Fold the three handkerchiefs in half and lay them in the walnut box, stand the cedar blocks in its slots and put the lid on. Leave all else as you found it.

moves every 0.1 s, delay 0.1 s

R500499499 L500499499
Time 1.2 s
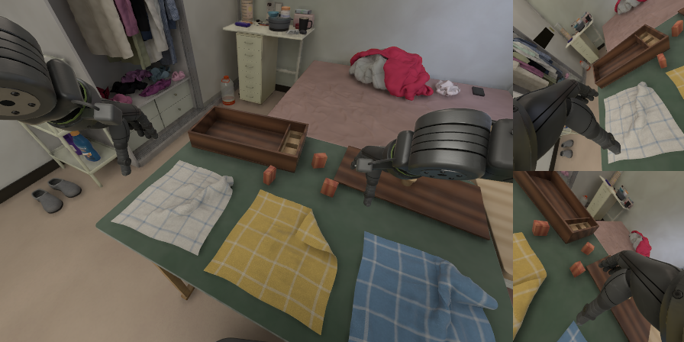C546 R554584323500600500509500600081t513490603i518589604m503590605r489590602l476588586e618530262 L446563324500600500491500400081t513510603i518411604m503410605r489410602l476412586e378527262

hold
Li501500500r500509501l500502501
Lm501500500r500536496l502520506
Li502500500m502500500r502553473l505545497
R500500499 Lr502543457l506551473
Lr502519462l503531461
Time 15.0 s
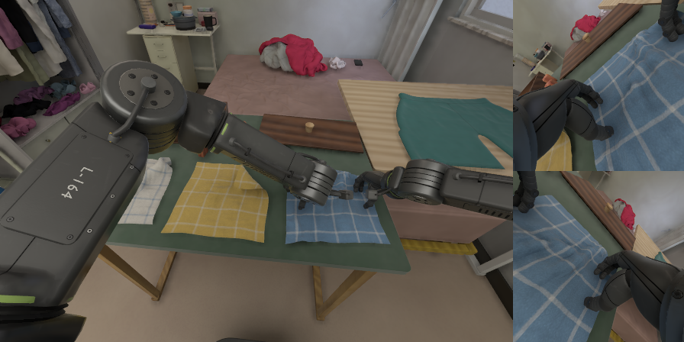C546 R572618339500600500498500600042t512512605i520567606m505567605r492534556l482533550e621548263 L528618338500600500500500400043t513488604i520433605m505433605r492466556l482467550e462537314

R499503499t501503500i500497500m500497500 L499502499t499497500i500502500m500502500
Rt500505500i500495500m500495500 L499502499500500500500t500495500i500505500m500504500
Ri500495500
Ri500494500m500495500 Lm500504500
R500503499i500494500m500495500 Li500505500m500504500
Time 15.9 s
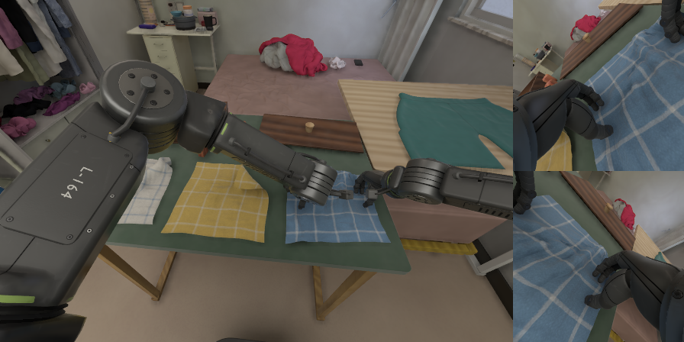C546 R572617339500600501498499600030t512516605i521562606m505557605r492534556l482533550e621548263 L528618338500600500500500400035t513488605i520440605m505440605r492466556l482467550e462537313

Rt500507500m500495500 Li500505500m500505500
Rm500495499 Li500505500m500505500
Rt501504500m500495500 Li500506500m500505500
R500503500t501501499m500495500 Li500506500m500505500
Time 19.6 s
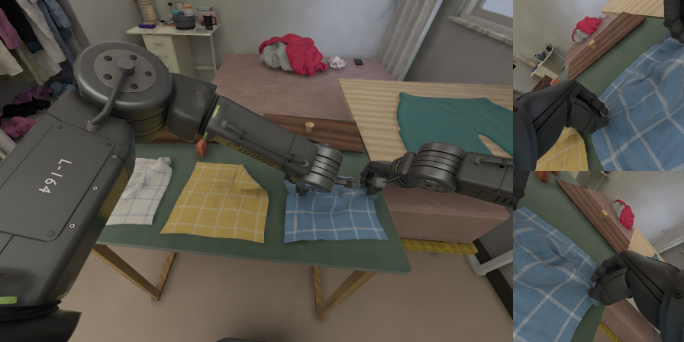C546 R572608338500600500498500600003t514528604i519550604m506537605r492536548l482535544e621545260 L528608337500600500500500400000t513472604i520459605m505462605r492465548l482465544e459531312

R499493499 L499493500
R500485499 L499485499
R500469499 L498470499e494483495
R500455499 L498455499e495469489
R500441499 L498441499e495458483
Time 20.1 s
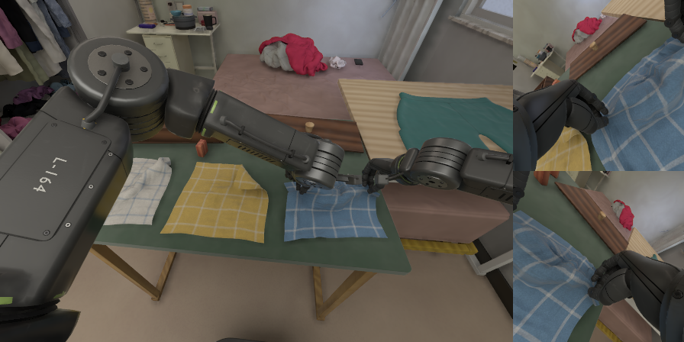C546 R572603338500600500498500600003t514528604i519550604m506537605r492536548l482535544e622543258 L528603337500600500500500400000t513472604i520459605m505462605r492465548l482465544e457527311

R499432500 L498432500e495450477
R496428503500501499500 L494428504e491451475
R490430508501502499500 L489430510501501500500e485459478
R479442518503503499500 L478442523503502499500
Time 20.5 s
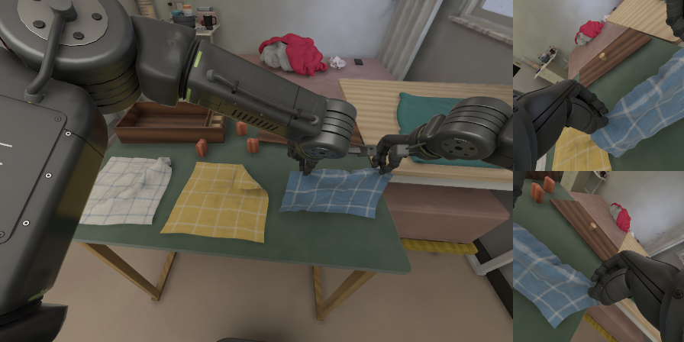C546 R572583339500600500499500600003t514528604i519550604m506537605r492536548l482535544e621536257 L527583338500600500500500400000t513472604i520459605m505462605r492465548l482465544e455512304

R468457529504505499500 L468457536504504499500
R459474538506506499500e467473543 L459475547506505499500
R453487543506507499500e462477547 L454487553506506499500
R451495545507507499500e457481548 L452495556507507499500
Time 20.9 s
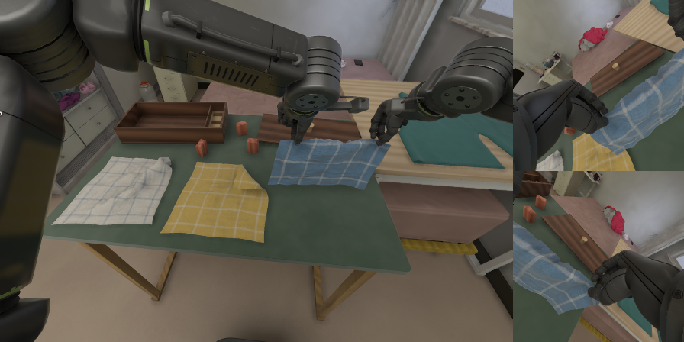C546 R564570348501600504504496600003t514528604i519550604m506537605r492536548l482535544e612528269 L518570349501600504496504400000t513472604i520459605m505462605r492465548l482465544e444510303

R450498545508507500500e454487548 L452498556507507499500
R450500545508507500500e451491547 L451500557508507500500t501493498
R450500546508507500500 L451500557508507499500
R450500546508507499500 L451500557508507499500
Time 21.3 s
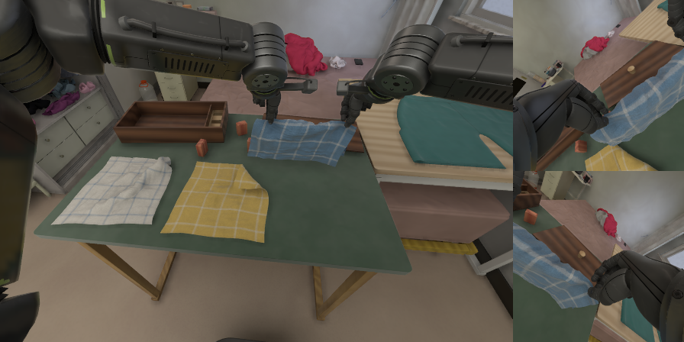C546 R549569362502599511511489599003t514528604i519550604m506537605r492536548l482535544e598523282 L504569367502599511489511401000t513472604i520459605m505462605r492465548l482465544e432515304

R450500546508507499500 L451500557507507499500
R449501546508507499500 L451500556507507499500
R450500545508507499500e436507534 L452500556507507499500
R453501543507506499500e436510529 L454499553508506500500
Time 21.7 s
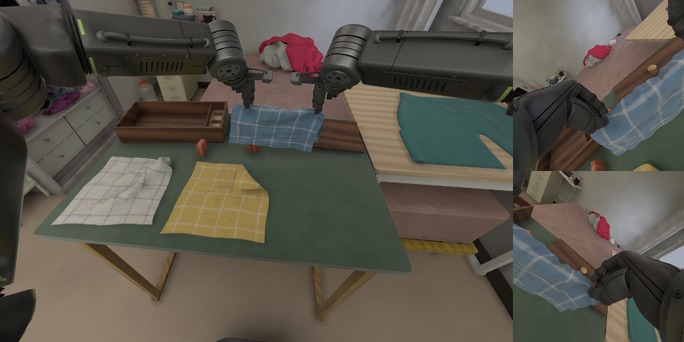C546 R534569376504598517518482597003t514528604i519550604m506537605r492536548l482535544e581524294 L490570385505598517482518403000t513472604i520459605m505462605r492465548l482465544e425522306

R458500539507506499500e439512524 L458499549507506500500
R467500531506505500500e449512518 L467499538506504500500
R476500521505504500500 L477499527504503499500
R487500512 L487499515
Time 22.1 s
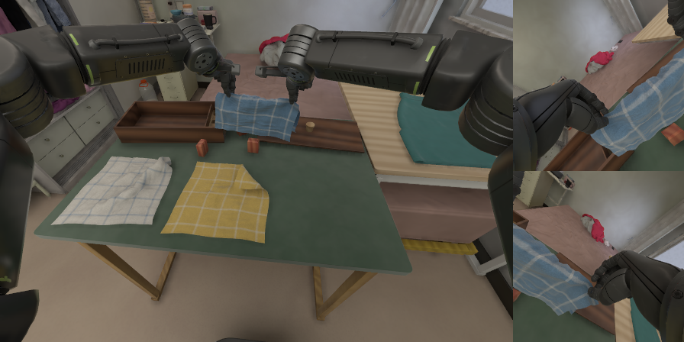C546 R522569388506597523524476594003t514528604i519550604m506537605r492536548l482535544e565527300 L478570399506597523476524406000t513472604i520459605m505462605r492465548l482465544e423528307

R494500505 L494499507502501500500
hold
hold
hold
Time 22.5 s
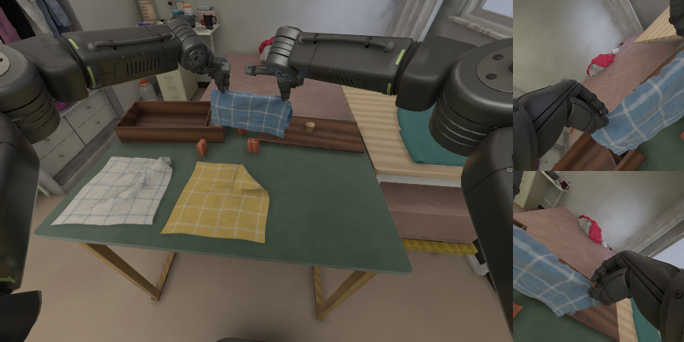C546 R519570391507597525525475593003t514528604i519550604m506537605r492536548l482535544e562528301 L475570403507597525475526407000t513472604i520459605m505462605r492465548l482465544e423529308

hold
hold
L501499498
R503499499 L503499497
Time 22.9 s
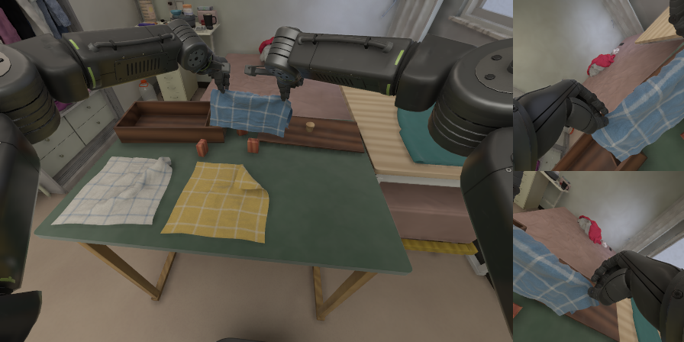C546 R519570391507597525525474593003t514528604i519550604m506537605r492536548l482535544e562528301 L475570403507597525475526407000t513472604i520459605m505462605r492465548l482465544e423529308

hold
hold
hold
hold
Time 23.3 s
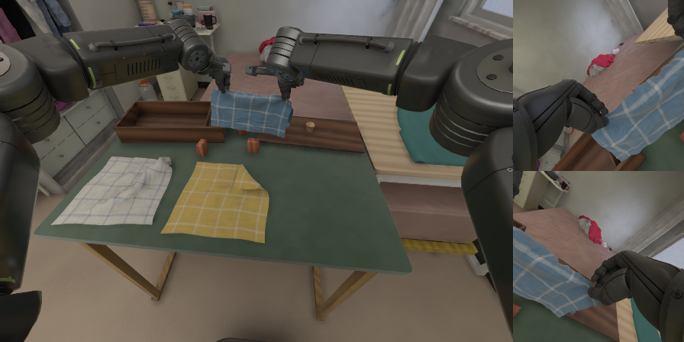C546 R520570391507597525525474593003t514528604i519550604m506537605r492536548l482535544e562528301 L476570402507597525475526407000t513472604i520459605m505462605r492465548l482465544e423529308

hold
hold
B501501501
B507506506
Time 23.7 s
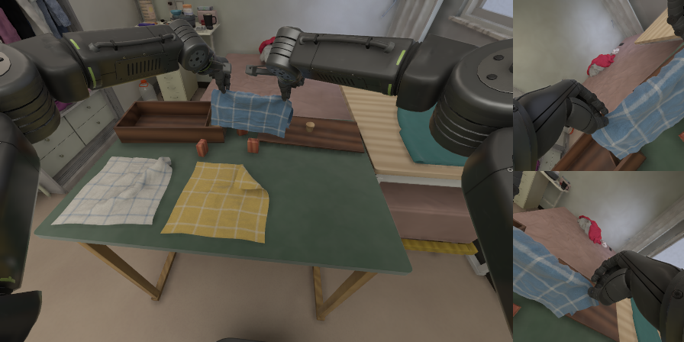C546 R520570391507597525525474593003t514528604i519550604m506537605r492536548l482535544e562528301 L476570402507597525475526407000t513472604i520459605m505462605r492465548l482465544e423529308

B517514516
B528524527
B537533536
L496502502 B543540543
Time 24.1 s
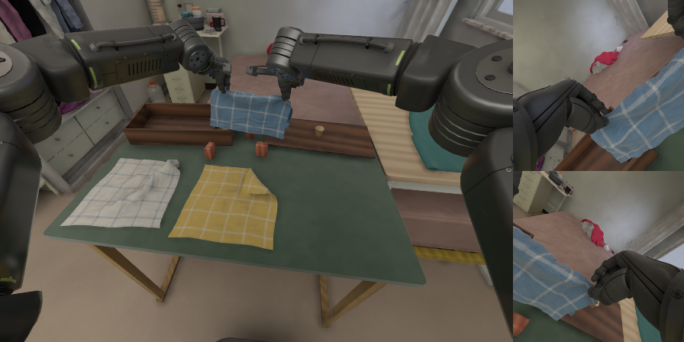C546 R519569392506597525525474593003t514528604i519550604m506537605r492536548l482535544e558528306 L475569403506597525475526407000t513472604i520459605m505462605r492465548l482465544e419530311

L497499499500500499500 B547543547
R499498497 L499498497 B547543547
B545541545
B539536540
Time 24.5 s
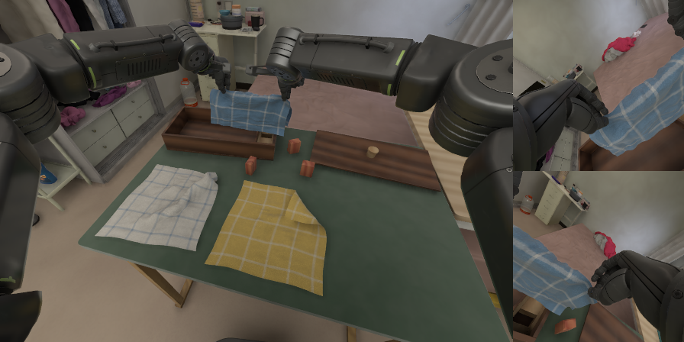C546 R520570391507597525525474593003t514528604i519550604m506537605r492536548l482535544e559528304 L476570402507597525475526407000t513472604i520459605m505463605r492465548l482465544e420529309

B532529532
B522519521
B511509510
hold
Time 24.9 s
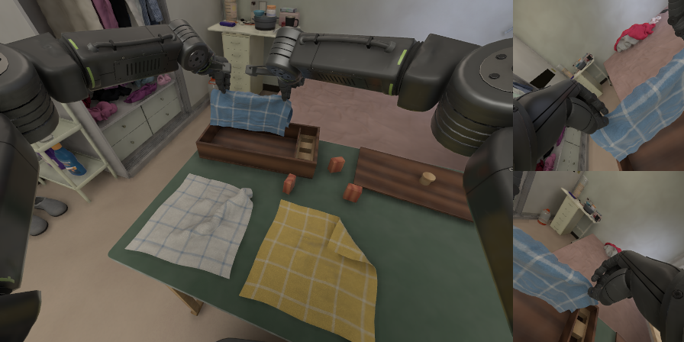C546 R520570390507597525525474593003t514528604i519550604m506537605r492536548l482535544e564527300 L476570402508597525475526407000t513472604i520459605m505463605r492465548l482465544e424529307

hold
hold
L498501501
hold
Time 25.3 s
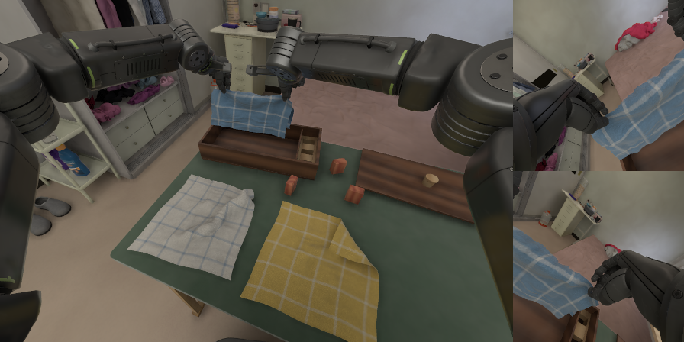C546 R520569391507597525525474593003t514528604i519550604m506537605r492536548l482535544e562528302 L476569403507597525475526407000t513472604i520459605m505463605r492465548l482465544e422529309

hold
hold
hold
hold
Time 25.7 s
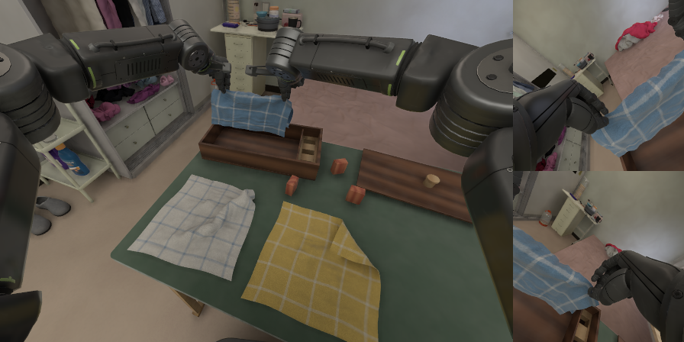C546 R520570391507597525525474593003t514528604i519550604m506537605r492536548l482535544e562528301 L476569403507597525475526407000t513472604i520459605m505463605r492465548l482465544e423529308

hold
hold
hold
hold
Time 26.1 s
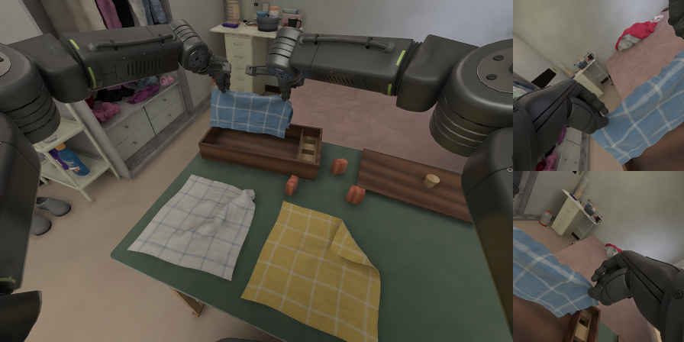C546 R520570391507597525525474593003t514528604i519550604m506537605r492536548l482535544e562528301 L476570403507597525475526407000t513472604i520459605m505463605r492465548l482465544e423529308

hold
hold
hold
hold
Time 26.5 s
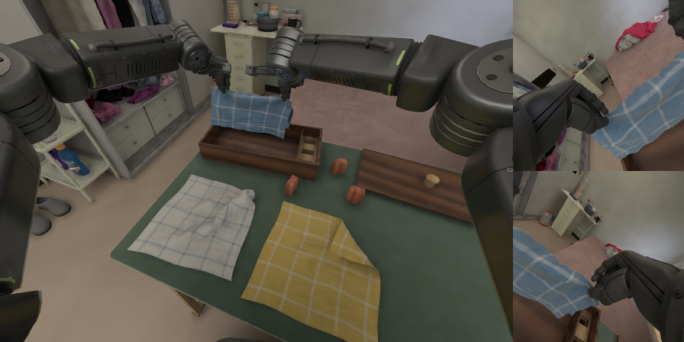C546 R520570391507597525525474593003t514528604i519550604m506537605r492536548l482535544e562528301 L476570403507597525475526407000t513472604i520459605m505463605r492465548l482465544e423529308

R502504503501500500500 L502504503501500500500
R504509508502500500500 L504509508502500500500
R507521518504500499500 L507521518503500499500
R510531527505500499500 L510531527505500499500
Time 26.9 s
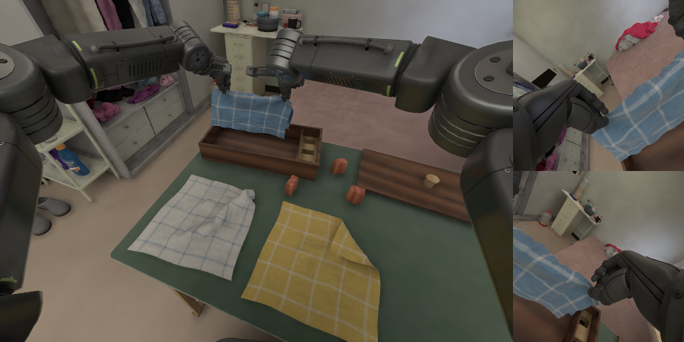C546 R520571393507596526525473593003t514528604i519550604m506537605r492536548l482535544e562530302 L476571404507596526475527407000t513472604i520459605m505463605r492465548l482465544e425531310

R511540532505500498500 L512540532505500499500
R511545530 L511544530
R507545516500500500500 L506545516500500500500
R502543499496500501500e494524504 L501543500496500502500
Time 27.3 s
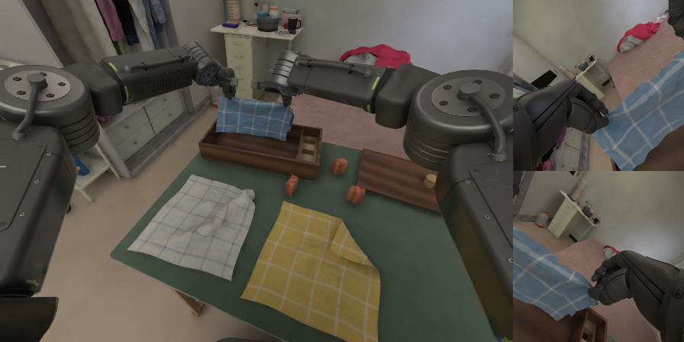C546 R523583402508595529525469592003t514528604i519550604m506537605r492536548l482535544e557540305 L479583413508595529475530408000t513472604i520459605m505463605r492465548l482465544e434542314

R497539484492500503500e501514502 L497539484492500503500
R494535474489500503500 L494535474490500503500e491504499
R493532469488500504500 L492532468488500503500
R492530466487500504500 L491530466487500503500
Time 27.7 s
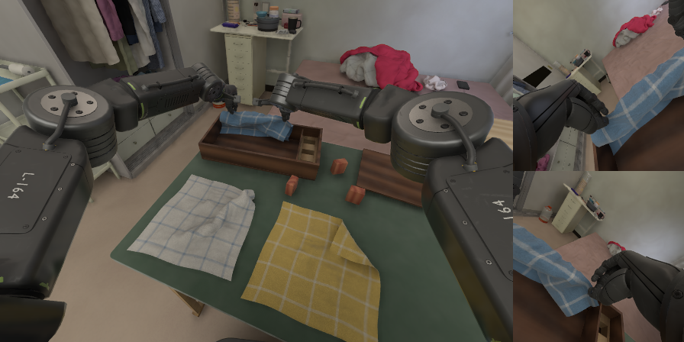C546 R522595398506597522526477594003t514528604i519550604m506537605r492536548l482535544e559543305 L479595410506597522474523406000t513472604i520459605m505463605r492465548l482465544e432544314

R492529465487500504500 L491529464487500504500
R491529464486500504500 L491528464486500504500
R492528465486500503500 L492527465486500504500
R492526467486500503500 L492526467486500504500
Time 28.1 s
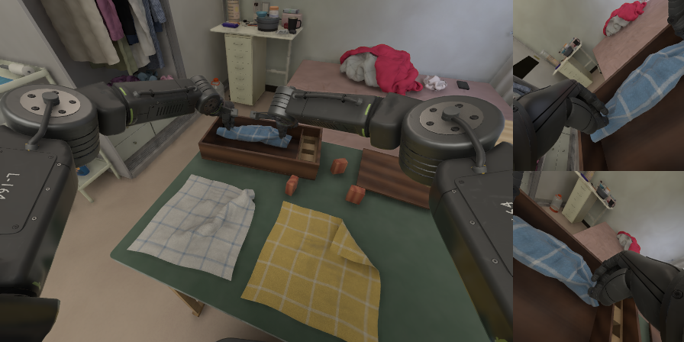C546 R520604387502600509526491596003t514528604i519550604m506537605r492536548l482535544e562545305 L476604399502600509474509404000t513472604i520459605m505462605r492465548l482465544e426544312

R493523471487500503500 L493524470487500504500
R494521475488500503500e500507501 L493522474488500503500
R495518479489500503500 L495518479489500503500
R496514483491500503500m499497498 L496514483491500502500
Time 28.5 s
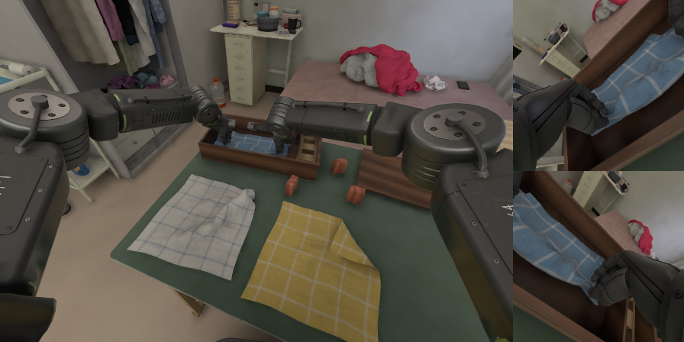C546 R517612379499600495526505596003t514528604i519550604m506537605r492536548l482535544e564547305 L473612390499600495474495404000t513472604i520459605m505462605r492465548l482465544e424545312

R498509489494500502500t499503499i500501500m500502499r500499501l500500501 L498509489t500496499i500498500m500498500r500500501l500500501
R499505494t499498500i501503501m500511500 Lt500501500i500491501m500489501
Rt499495501i501505501m500517501r500499505l500499503 Lt500505500i501485501m500483500r500500504l500501503
Rt499494501m500515501r500499505l500499503 L500500498t500506501i500488500m500485500r500501504l500501503
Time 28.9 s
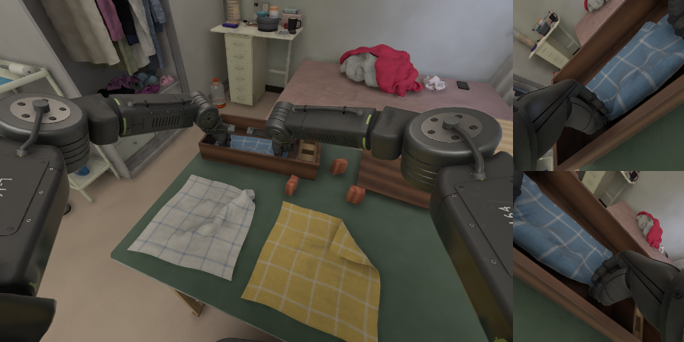C546 R516615375497599489526512596007t513528603i520552605m506544605r492535550l482535545e564548305 L472615387497599489474488404004t513472604i520454605m505456605r492465549l482465545e423546312

hold
Ri500502500m500505500
Rr500500502l501499503 Li500498500r500500502l500500501
Ll500500501
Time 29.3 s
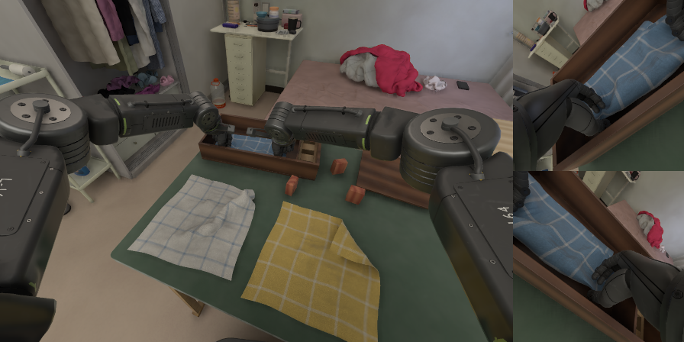C546 R516615375497599488526512596019t513523604i520555605m505555605r492534554l482534547e564548305 L472615387497599489474488404020t513477605i520445605m505445605r492466553l482466547e423546312

Rm500502500 Lr500500502l500500501
Ll500500501
Ri500501501
Rm500501501 Li500499501l501501502
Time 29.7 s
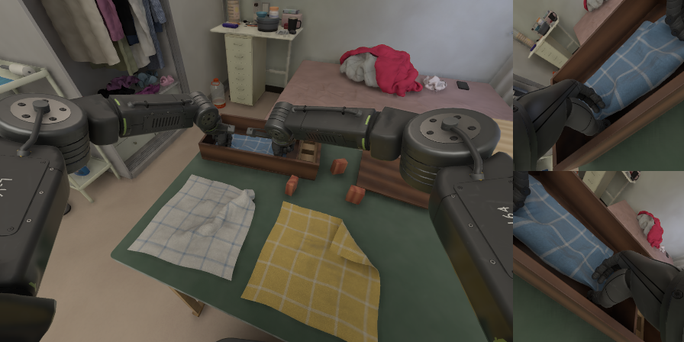C546 R516615375497599489526512596020t513523604i520555605m505556605r492534556l482533550e564548305 L472615387497599489474488404020t513477605i520444605m505444605r492466555l481466549e423546312

Ll501501501
Rm500500501
R501499499 L500499499
R501494499 L500494499
R501486499m500499500 L500486499
R501470499 L501470499e500485498
R500454497 L500455497i500501500e499477497
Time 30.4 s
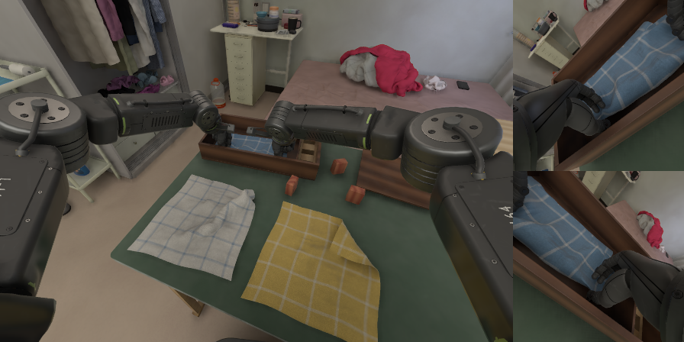C546 R516613375497599488526512596020t513523604i520556606m505556606r492534556l482533550e564547305 L472613387497599489474488404021t513477605i520443606m505444605r492466555l482467550e423545311

R496442491i500499499 L497443491
R491441481501500500500t500497500i500502499m500503499 L493441483t500502499i500499499m500498500
R483456465502500499500t500492501i500508500m500509500e506469493 L485455466501501500500t500508499i500492499m500492500
R475475450503500499500t500489500i500511500m500511500e503467492 L477474451502501499500t500511500i500489500m500489500
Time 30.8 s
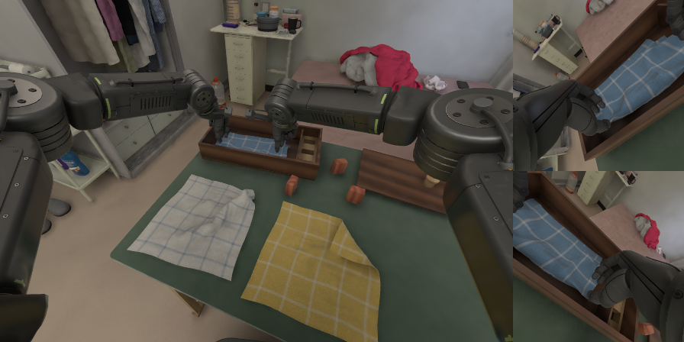C546 R515597372497599489526511596023t513521604i520557605m505557605r492534556l482533550e566537303 L471597384497599489474489404022t513478604i520443605m505443605r492466555l482467550e418535308

R469492438503500499500e499467491 L470491439503501499500
R467501432503501499500m500504500e490465491 L468500433504501499500
R467505430503501499500e482466491 L467505430504501499500
R466506430503501499500e473465490 L468506429503502499500
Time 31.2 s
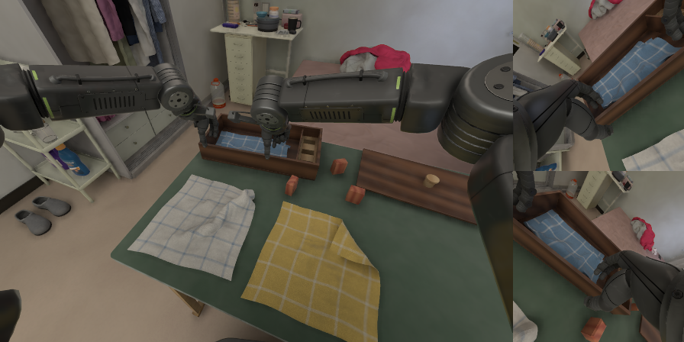C546 R506594355498600493527507596042t513512604i520567605m505567605r492534556l482533550e565527300 L462594368498600493473493404042t513488604i520433606m505433605r492466555l482467550e400532296

R467507430503501499500e467467490 L468507429503502499500
R467507430503501499500e460469489 L469507430503502499500e448527446
R469507433503501499500e459475489 L470506434503501499500
R472506439503501499500e464488494 L473505440503501499500
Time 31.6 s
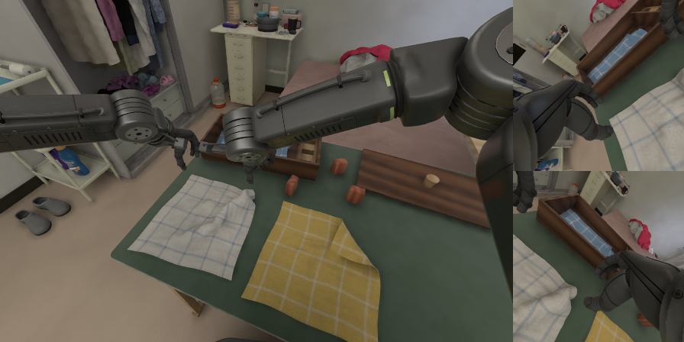C546 R495596335499600497528503596043t513512604i520567605m505567605r492534556l482533550e555517297 L452596347499600498471497404043t513488605i520433606m505433605r492466555l482467550e384538280

R478505452e474500499 L478504452
R484503465501500499500e484508504 L486503465
R491502479e493511506 L492502479
Re498511506
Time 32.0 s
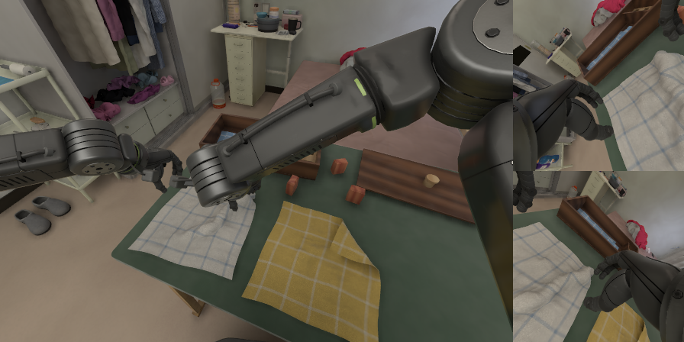C546 R489597321500600500528500596043t513512604i520567605m505567605r492534556l482533550e549517298 L446597333500600500471500404043t513488605i520433606m505433605r492466555l482467550e377545268

hold
L500500497500500500500
hold
hold
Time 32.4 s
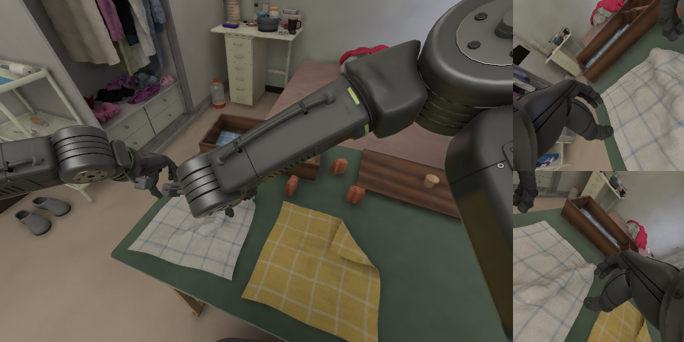C546 R488597319500600500528500596043t513512604i520567605m505567605r492534556l482533550e549519298 L445597331500600500471500404043t513488605i520433606m505433605r492466555l482467550e376545267

hold
hold
R501504499 L501504499
R501510499e500511505 L501510499
R502522498e499520509 L501522498
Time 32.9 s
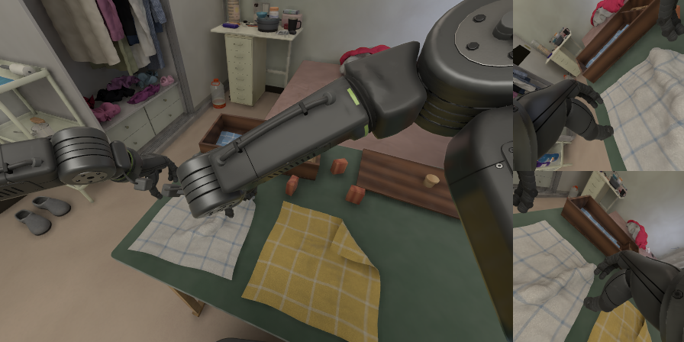C546 R488598319500600500528500596043t513512604i520567605m505567605r492534556l482533550e548519299 L445598331500600500471500404043t513488605i520433606m505433605r492466555l482467550e376546267

R502533499e498528512 L502533498
R503540498e496532513 L502539498500499500500e502512507
R503541499501499500500e496533512 L502541497e503512508
R502535498 L502535497e501512507
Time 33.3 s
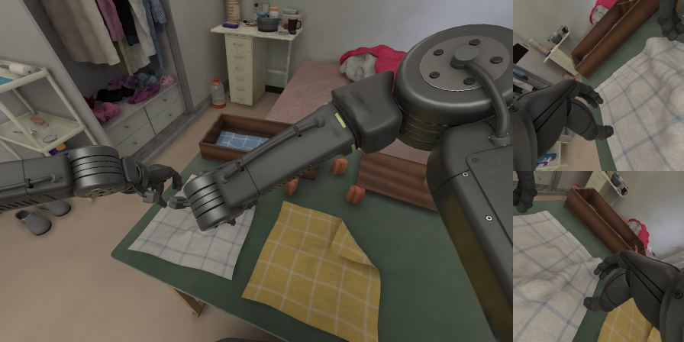C546 R488609319500600500528500596043t513512604i520567605m505567605r492534556l482533550e548528302 L445609331500600500471500404043t513488605i520433606m505433605r492466555l482467550e376549269

R501529498 L501528497
R501521498 L501521498
R501516499500500501500 L501516499
R501510499 L501510499
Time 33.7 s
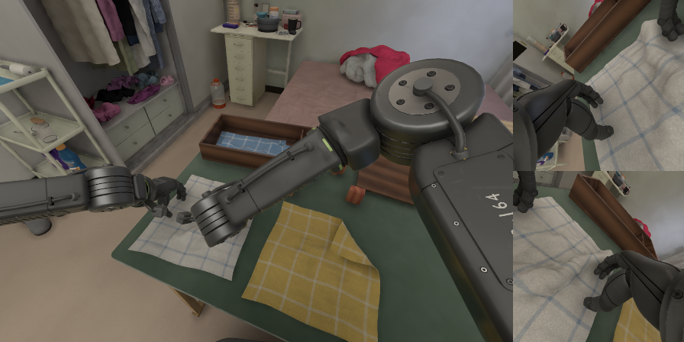C546 R488617319500600500527500596043t513512604i520567605m505567605r492534556l482533550e546534304 L446617331500600500472500404043t513488605i520433606m505433605r492466555l482467550e377551270

hold
Li500499500
hold
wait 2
Rt500503500i500498500m500498500 Lt500497500i500502500m500502500
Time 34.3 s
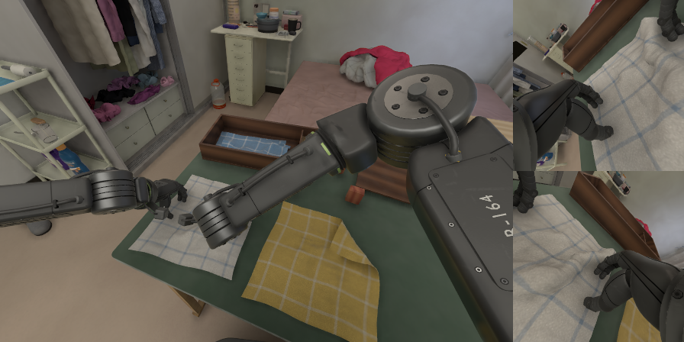C546 R488618319500600501527500596043t513512604i520567605m505567605r492534556l482533550e546535305 L446618331500600500472500404042t513488604i520434605m505433605r492466555l482467550e377552271

Rt500505500i500495500m500496500 Lt500495500i500505500m500504500
hold
Ri500495500m500496500 L500502499m500504500
Ri500495500m500496500 Lt500495500i500505500m500504500
Rt500505500m500496500 Lm500504500
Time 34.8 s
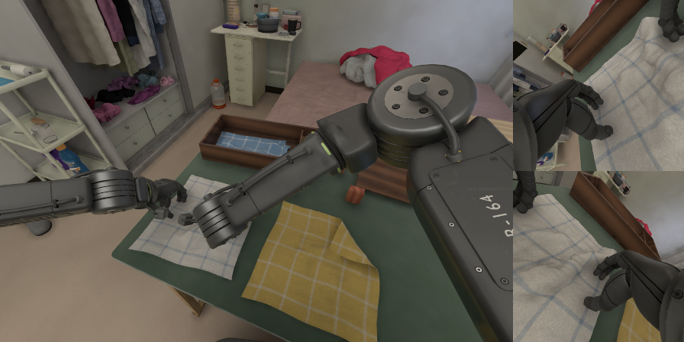C546 R488618319500600500527500596039t513513604i520564605m506564605r492534556l482533550e546535305 L446618331500600500472500404038t512487605i520435606m505438605r492466555l482467550e377552271

Rt500500501i500495500m500496500 Lt501500500i500505500m500504500
Rm500496500 Lt500501500i500506500m500504501
Ri500495500m500496500 Lm500504501
Ri500495500m500496501 Li500504500m500505500
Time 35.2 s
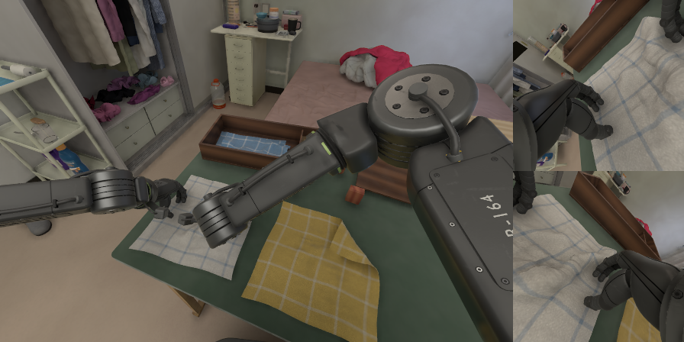C546 R488618319499600500527500596034t512513605i520560605m506559605r492534556l482533550e546535304 L446618331500600501472501404035t512487605i520437606m505442606r492466555l482467550e377552271

Ri500495500m500496501 Li500501500m500506500
Ri500494500m500495500 Lm500506500
Ri500494500m500499500 Lm500506500
Ri500494500 Lt500497500i500503500m500501500
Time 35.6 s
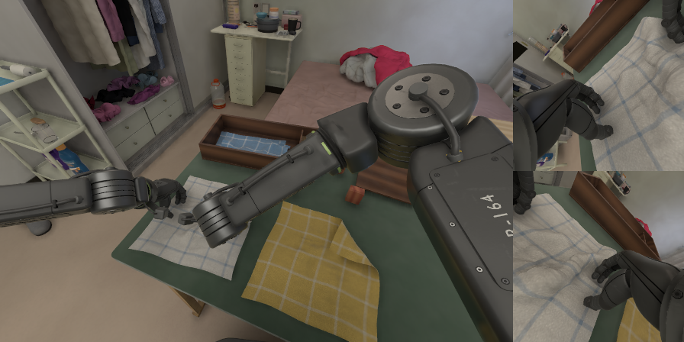C546 R488618319500600500527500596030t513512605i520555606m506556605r492534556l482533550e546535304 L445618331500600501472501404032t512487605i520438606m505447606r492466555l482467550e377552271

Ri500493500 Lt500492499i500505499m500503498r500500499l500500499
Rt500507499i499496499m500497499r500500499 Lt501490499i500506499m500504498r500500497l500500498
Rt500513498i499494498m499494499r500500498l500500498 Lt501491499i500507499l501500498
Rr500500497 Lm500503500l501500498
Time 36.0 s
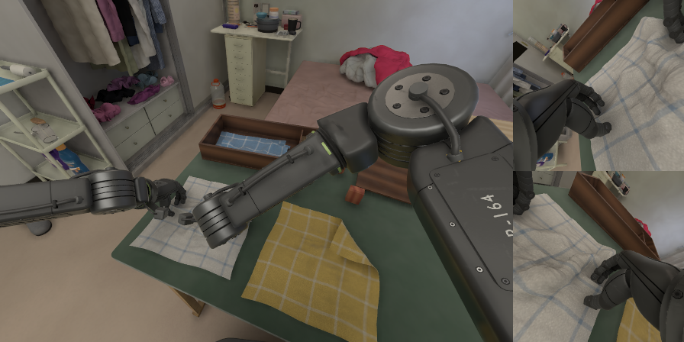C546 R488618319500600501527499596023t513518604i520554606m505554605r492534555l482533550e546535304 L445618331500600501472501404021t513479604i520440605m505451604r492466553l482467548e377552271

Ri499493498m500496499 Lt500496499i499507499m500503500r500500498l501500498
Rt500504499m500497499r500500498l501500498 Li499507499r500500498l500500498
Rt500503500i499493499r500500498 Lt500497500i499507499m500502500r500500498l500500498
Rm500498500r500500498l500500498 L500502498m500502500r500500498
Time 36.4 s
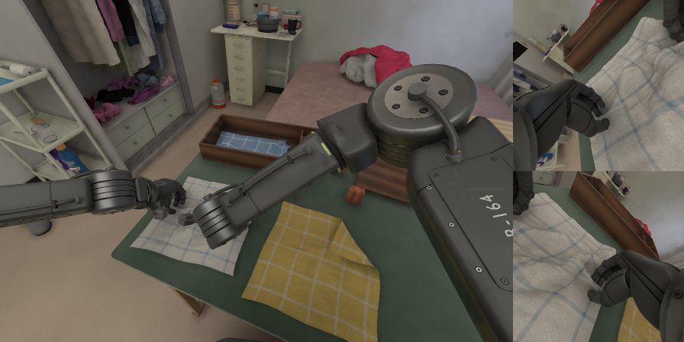C546 R488618319500600501527499596012t513525603i520551605m505549604r492534552l483533547e546535304 L446618331500600501472501404014t513475603i520444605m505454604r492466551l482467546e377552271

Rt500502500i499494499r500500498l500500498 Lt500498500i500506499m500502500r500499498l500499499
Rt500503500i499493499m500497500r499500498 Lt500498499i500506499m500503499
Rl500501499 Lt500497499l500499499
Rt500503499i499494498m500497499r500501499l500501499 Lm500502500l500499499
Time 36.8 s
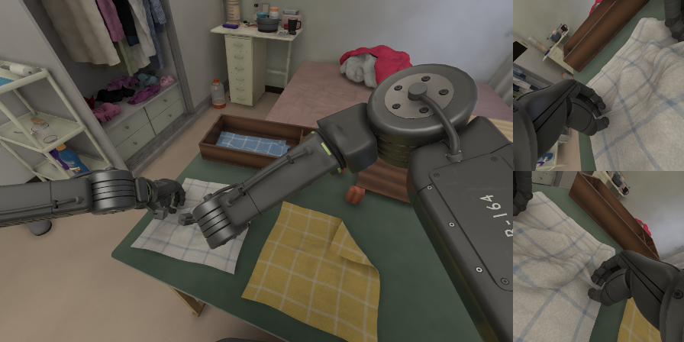C546 R488618319500600501527499596007t513528603i520549606m505547604r492534550l482533545e546535304 L445618331500600501472501404008t514472603i520448605m505457603r492465549l482466544e377552271

Rt500503499i499493498m500497499r500501499
Rt500505498i499493498m500497499r500501499l500501499 Lt500497500i499504500m500502500r499499499
Rt500506499m500497500r500501499 Lt500496499i499505499m500503499
Ri499495499r500501499l500501499 Lt500495499i499506499r500499499l500499499
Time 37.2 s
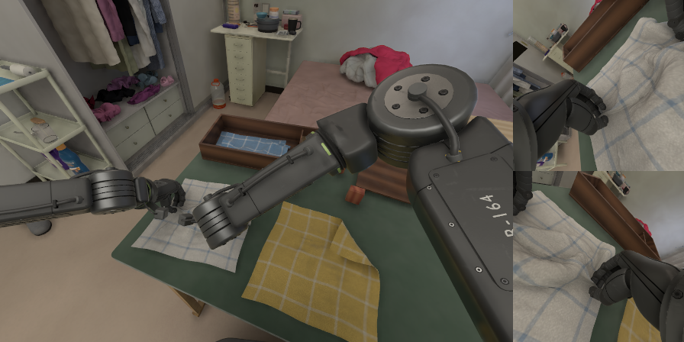C546 R488618319500600501527499596001t513531602i520544605m505544603r492535549l482534544e546535304 L446618331500600501472501404004t514470603i520449605m505458604r491464548l482465544e377552271

Rt501505499m500497500r500501499 Lt500495499i499506499m500503499
R500502498t501506498i499494498m500496499r500501499
Ri499493498 Lm499504499r500500499
Rt501507498 Lt500495499i499505499m499504499
